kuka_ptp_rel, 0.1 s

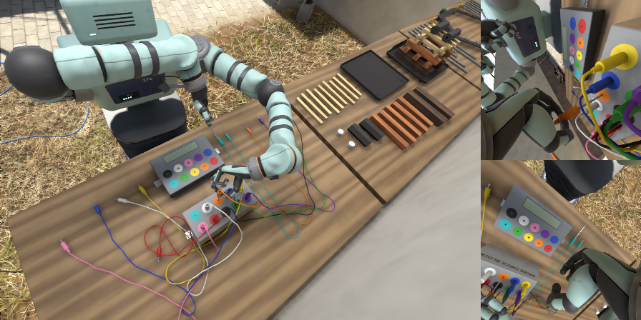R joints 150 26 -85 101 -107 85 94, 433 138 1037, 92 4 -40, -40 29 -87, 11, tips 14 23 90, 14 56 92, 5 36 62. L joints 97 54 -57 69 -64 94 10, 620 72 996, 40 -76 -52, 90 43 7, 3, tips 16 -28 90, 16 -49 91, 6 -38 52. Torso joints 121. Base. Camera 786 -38 1584, -35 33 -88, 47 87 14

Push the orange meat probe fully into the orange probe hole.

R: GRIP(10.5)
L: PTP_REL {A1 -0.46, A2 -0.07, A3 -0.06, A4 0.06, A5 -0.01, A6 -0.24, A7 -0.32}
L: GRIP(0.0)
